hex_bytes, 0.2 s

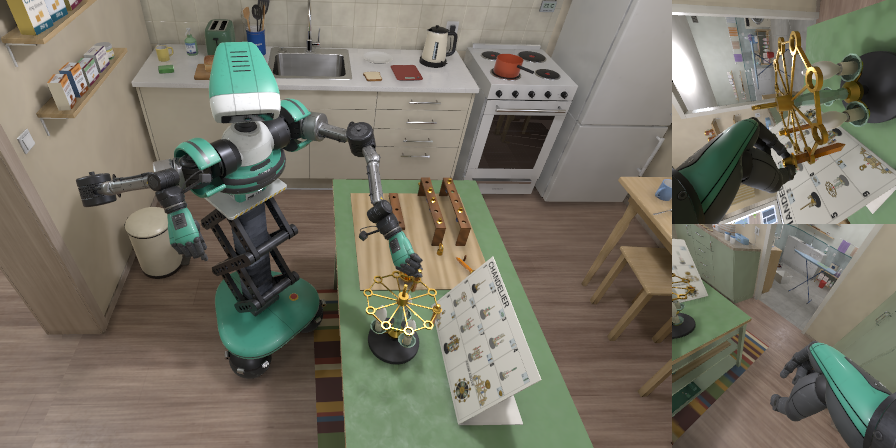R -333 898 846, 24 97 8, 29 1 -96, 16, tips 15 25 125, 15 68 125, 6 44 74, -10 40 66, -21 38 59. L 294 1021 900, 78 61 -12, 16 -1 99, 2, tips 16 -33 124, 16 -57 126, 7 -45 64, -10 -43 57, -22 -42 52. Base. Camera 1278, 3 68 73, 100 -4 0

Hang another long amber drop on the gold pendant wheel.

800800800800800800D658008008008008008008008008008008008008008008008857FF85F800800800FFF800800800800800800800800800800800800800800800800800800
